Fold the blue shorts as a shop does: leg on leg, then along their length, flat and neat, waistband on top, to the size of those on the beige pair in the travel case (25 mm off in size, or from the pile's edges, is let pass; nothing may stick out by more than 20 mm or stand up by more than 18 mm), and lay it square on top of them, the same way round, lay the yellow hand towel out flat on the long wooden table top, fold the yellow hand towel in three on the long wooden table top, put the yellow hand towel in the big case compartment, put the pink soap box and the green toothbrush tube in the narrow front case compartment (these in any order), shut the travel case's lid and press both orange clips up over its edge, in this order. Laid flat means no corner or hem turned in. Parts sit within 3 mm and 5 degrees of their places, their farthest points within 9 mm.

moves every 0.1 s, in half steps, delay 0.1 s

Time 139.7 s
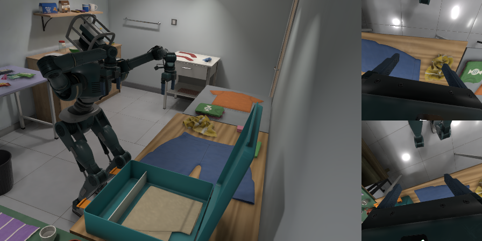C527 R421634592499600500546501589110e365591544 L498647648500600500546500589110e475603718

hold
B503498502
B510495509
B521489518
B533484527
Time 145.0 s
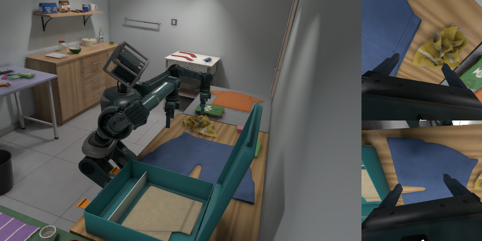C527 R505659562500600500517500599106e470616497 L555671643500600499503501600106e507628700

R514500481501538494500 L507498488496468495500
R515502479501538494496 L510498487496468495500
R517502480501538494500e484498492 L511498486495468497500
R518500478501538494497e484496492 L511498486495468497495
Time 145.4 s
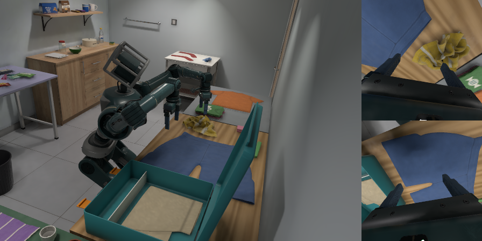C527 R508659558505600500543498590102e468616494 L557671640504600497481504598104e507627699

R521500478501538494500e485498493 L512498488496468495500
R522502476501538494500 L513498487496468495500
R522502476501538494500 L513498487496468495500
R522500476502538492495 L514498485493468496495
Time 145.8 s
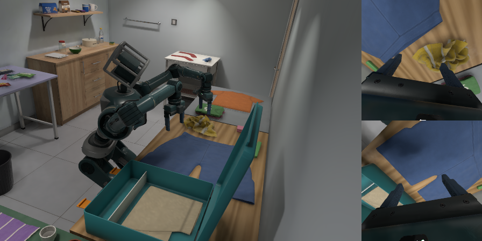C527 R512659553509600499566495575099e465616493 L559670637508600495458508591099e508626698

R524500477501536494500 L514500485493468496500
R525502475500536493500 L516500486496468495500e500490488
R526502473500538493500 L517500487496468495500e501488487
R526502473501538494495 L517500487496468495495e501490487
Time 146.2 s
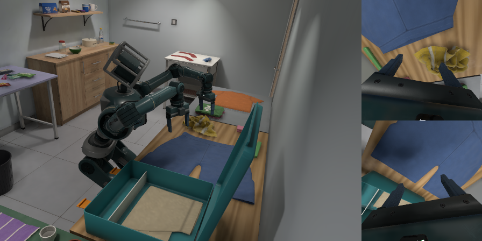C527 R517660548513599496583491555094e463617492 L562670635513599494439512578094e508625696

R527502474502538492500 L517500487495468497500
R527504474502536492497 L517500487493468496497
R528502473505536491500e493500496 L518500485490468496500
R531506472508536491496e491502495 L521502485488468497496
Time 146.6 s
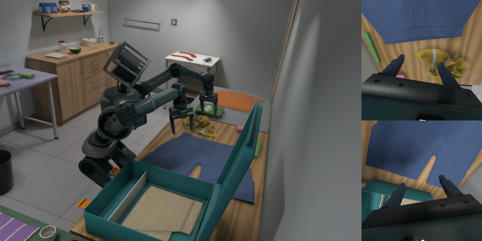C527 R522660543517598494593486533086e463617491 L566670632516598493424517563086e509623693

R534508471509536489500 L524506484488468497500
R537512471509536489497 L524506484488468497497
R539514467509536489500 L525506482488466497500
R540516468507536488497 L526510481488466497497
